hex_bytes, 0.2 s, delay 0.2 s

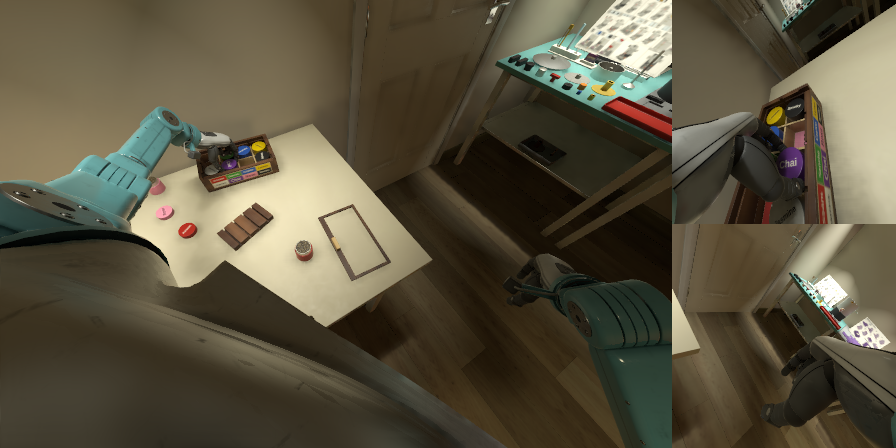R 371 477 154, 0 100 1, 61 -1 80, 33, tips 16 14 124, 15 79 125, 6 44 74. L -356 558 597, 1 100 -1, -56 0 -83, 28, tips 15 -17 124, 15 -75 126, 7 -45 63. Base. Head 31 57. Camera 619, 0 84 54, 100 0 0

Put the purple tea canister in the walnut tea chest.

800800800800800800A8F80080080080080080080080080080780180B7FD80F800DE080A82980D7FE7E6810800800800800800800800800
